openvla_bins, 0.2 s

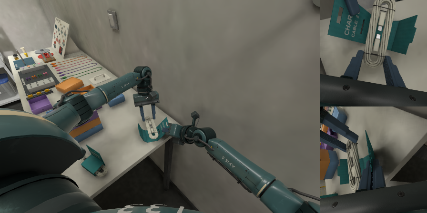R 25 107 662, -59 3 81, 76 35 54, 1. L -55 52 703, 9 92 37, -97 17 -19, 40. Base. Head 31 41. Camera 565, 0 -75 -66

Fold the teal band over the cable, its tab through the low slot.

128 128 128 128 128 128 0 129 139 135 127 130 130 76 128 128 128 128 128
